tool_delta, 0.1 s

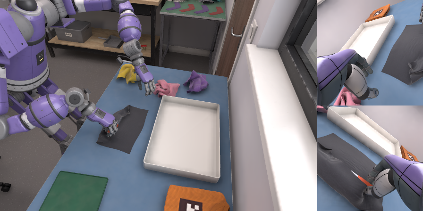R -204 729 586, 2 100 -1, 98 -2 -22, 8, tips 15 37 124, 21 60 126, 3 60 125, -12 53 122. L -55 675 810, 0 100 0, -66 -1 75, 39, tips 14 -20 124, 21 -74 125, 4 -74 125, -13 -75 122. Base. Camera 762, 2 69 72, 100 -3 0

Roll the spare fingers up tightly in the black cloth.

R500500502500500500492t502525489i499484494m501492497r500500500 L500500500500500500501t500500500i500500500m500500500r500500500 B500500500
